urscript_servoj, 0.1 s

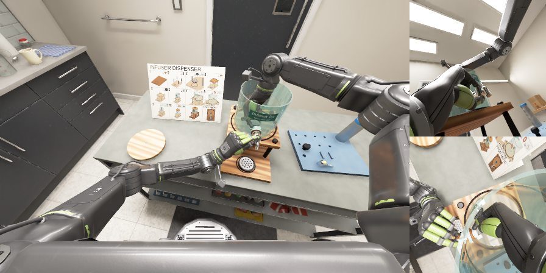R joints 95 37 -97 75 106 -89 17, 482 -196 189, -68 -11 -73, 65 36 -66, 0, tips 37 81 89, 20 47 122, 7 44 74, -10 40 66, -21 39 60. L joints 44 10 -89 75 47 54 -1, 415 -195 176, 33 -94 0, 1 0 -100, 7, tips 14 -31 125, 15 -61 125, 7 -46 61, -10 -44 55, -23 -42 50. Torso joints 458. Base. Head 0 52. Camera 99 -1 600, 62 0 -78, 0 -100 0
servoj([1.6521, 0.6381, -1.6969, 1.3149, 1.8479, -1.5456, 0.3041]) # right
rq_move(255) # right
set_thumb([0.037, 0.081, 0.089]) # right
set_index([0.020, 0.047, 0.122]) # right
set_middle([0.007, 0.044, 0.074]) # right
set_ring([-0.010, 0.040, 0.066]) # right
set_little([-0.021, 0.039, 0.060]) # right
servoj([0.7717, 0.1661, -1.5468, 1.3043, 0.8173, 0.9363, -0.0171]) # left
rq_move(235) # left
set_thumb([0.014, -0.031, 0.125]) # left
set_index([0.015, -0.061, 0.125]) # left
set_middle([0.007, -0.046, 0.061]) # left
set_ring([-0.010, -0.044, 0.055]) # left
set_little([-0.023, -0.042, 0.050]) # left
set_torso([0.458])
set_base([0.000, 0.000, 0.0000])
set_head([0.0005, 0.8995])

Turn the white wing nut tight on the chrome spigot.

servoj([1.6535, 0.6446, -1.7310, 1.3217, 1.8558, -1.5143, 0.2965]) # right
set_thumb([0.036, 0.083, 0.087]) # right
set_index([0.021, 0.048, 0.122]) # right
servoj([0.7747, 0.1685, -1.5450, 1.3136, 0.8209, 0.9248, -0.0188]) # left
rq_move(255) # left
set_thumb([0.017, -0.063, 0.112]) # left
set_index([0.022, -0.025, 0.105]) # left
set_middle([0.006, -0.046, 0.061]) # left
set_ring([-0.011, -0.043, 0.055]) # left
set_little([-0.022, -0.042, 0.050]) # left
set_torso([0.454])
set_head([0.0003, 0.8980])
